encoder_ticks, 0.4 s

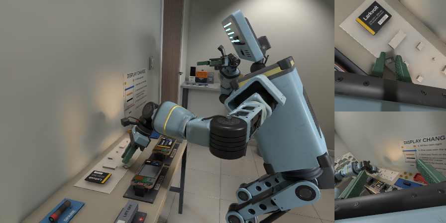R joints 91 23 -21 139 -118 75 35, 416 -36 369, 50 86 -7, 85 -51 -11, 110. L joints -19 87 45 113 -124 76 72, 459 586 40, 36 39 -85, 73 -68 0, 23. Torso joints 371. Base. Camera -43 1112 459, 50 -81 -30, -85 -53 4
3083,2311,1808,3633,701,2898,2452,110,1832,3033,2562,3336,638,2915,2867,23,371,0,0,2048

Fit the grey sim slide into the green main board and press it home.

3077,2312,1807,3635,699,2896,2450,110,1835,2943,2613,3300,769,2813,2412,23,373,0,0,2048
